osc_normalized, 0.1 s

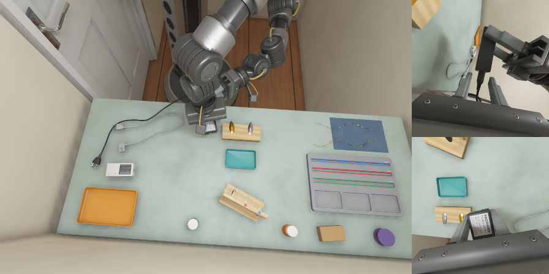R 512 -398 110, 22 -1 -97, -53 -84 -11, 45. L 435 -342 120, -9 -99 -14, 3 -14 99, 37. Camera 692 -581 753, -25 23 -94, 66 75 1

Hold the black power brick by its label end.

[0.002, -0.003, 0.002, 0.000, 0.000, 0.000, 0.36, 0.000, 0.000, 0.000, 0.000, 0.000, 0.000, 0.26]
